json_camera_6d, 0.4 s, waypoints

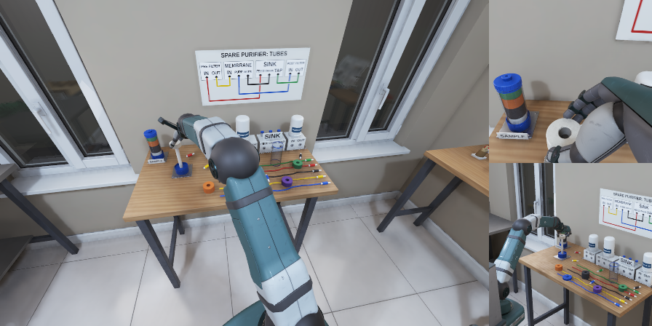R -312 -95 871, -61 56 57, 16 -61 78, 43, tips 15 16 125, 21 73 125, 4 74 125. Base. Camera 636, 0 -79 -62
{"arm": {"position": [-0.312, -0.095, 0.871], "rotation": [-0.779, -0.563, -0.277, 0.164, -0.609, 0.776], "gripper": 0.043, "thumb": [0.015, 0.016, 0.125], "index": [0.021, 0.073, 0.125], "middle": [0.004, 0.074, 0.125]}, "base": [0.000, 0.000, 0.000]}

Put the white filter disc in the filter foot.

{"arm": {"position": [-0.312, -0.051, 0.906], "rotation": [-0.777, -0.564, -0.279, 0.163, -0.609, 0.777], "gripper": 0.028, "thumb": [0.017, 0.034, 0.121], "index": [0.021, 0.061, 0.123], "middle": [0.004, 0.067, 0.124]}, "base": [0.000, 0.000, 0.000]}
